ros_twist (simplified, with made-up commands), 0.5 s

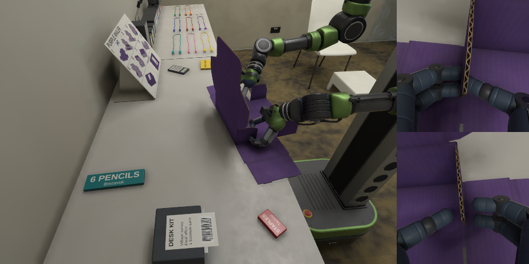R 580 -116 38, 69 11 -71, 16 -99 1, 22, tips 0 -20 129, 12 19 130, -12 19 131. L 546 123 15, 69 12 -71, 17 -99 0, 0, tips 0 7 128, 12 -7 130, -12 -7 130. Base. Camera 754 655 571, -4 -73 -68, -100 8 -3

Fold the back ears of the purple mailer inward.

right_twist: {linear: {x: -0.015, y: -0.001, z: 0.038}, angular: {x: 0.00, y: -0.01, z: 0.00}}
right_gripper: {position: 0.023}
right_thumb: {thumb_x: 0.000, thumb_y: 0.000, thumb_z: 0.000}
right_index: {index_x: 0.000, index_y: 0.001, index_z: 0.002}
right_middle: {middle_x: 0.000, middle_y: 0.000, middle_z: 0.000}
left_twist: {linear: {x: 0.000, y: 0.000, z: 0.000}, angular: {x: 0.00, y: 0.00, z: 0.00}}
left_gripper: {position: 0.000}
left_thumb: {thumb_x: 0.000, thumb_y: 0.000, thumb_z: 0.000}
left_index: {index_x: 0.000, index_y: 0.000, index_z: 0.000}
left_middle: {middle_x: 0.000, middle_y: 0.000, middle_z: 0.000}
cmd_vel: {linear: {x: 0.000, y: 0.000}, angular: {z: 0.000}}
